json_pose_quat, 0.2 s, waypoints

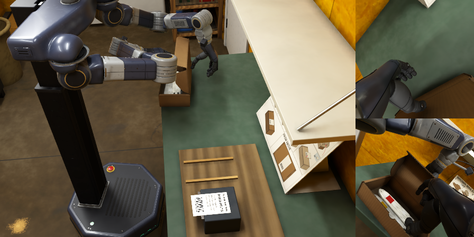R 293 194 974, 33 16 -93, 84 40 36, 41, tips 15 8 117, 15 85 118, 6 43 74, -10 41 66, -21 39 60. L 461 219 947, -50 -5 -87, -86 -9 50, 66, tips 15 -6 124, 21 -87 126, 4 -87 126, -12 -87 121, -28 -90 109. Base. Camera 574 -1123 1870, -13 73 -67, 99 13 -5
{"right": {"position": [0.293, 0.194, 0.974], "rotation": [0.097, 0.525, 0.831, 0.157], "gripper": 0.041, "thumb": [0.015, 0.008, 0.117], "index": [0.015, 0.085, 0.118], "middle": [0.006, 0.043, 0.074], "ring": [-0.010, 0.041, 0.066], "little": [-0.021, 0.039, 0.060]}, "left": {"position": [0.461, 0.219, 0.947], "rotation": [0.191, 0.717, -0.648, -0.174], "gripper": 0.066, "thumb": [0.015, -0.006, 0.124], "index": [0.021, -0.087, 0.126], "middle": [0.004, -0.087, 0.126], "ring": [-0.012, -0.087, 0.121], "little": [-0.028, -0.090, 0.109]}, "base": [0.000, 0.000, 0.000]}

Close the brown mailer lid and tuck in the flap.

{"right": {"position": [0.247, 0.189, 0.955], "rotation": [0.062, 0.536, 0.836, 0.100], "gripper": 0.040, "thumb": [0.015, 0.009, 0.116], "index": [0.015, 0.085, 0.119], "little": [-0.022, 0.039, 0.059]}, "left": {"position": [0.476, 0.219, 0.955], "rotation": [0.140, 0.724, -0.663, -0.128], "thumb": [0.015, -0.007, 0.125], "little": [-0.027, -0.090, 0.109]}}
